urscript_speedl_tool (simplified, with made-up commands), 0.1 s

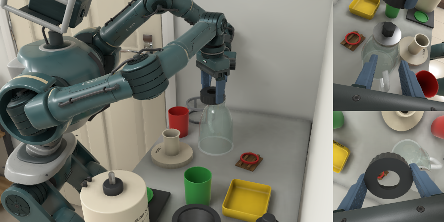R 116 465 991, 1 100 0, -41 1 91, 71. L 146 501 1139, -20 63 -75, -97 -2 24, 38. Base. Camera 697, -2 46 89, 100 4 0

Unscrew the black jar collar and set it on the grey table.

right: speedl(in_tool([0.086, -0.104, 0.193, 0.00, -0.02, 0.42]), a=5)
right: rq_move(114)
left: speedl(in_tool([0.128, -0.056, -0.017, -0.44, 0.22, 0.32]), a=5)
left: rq_move(168)
set_base([0.000, 0.000, 0.00])
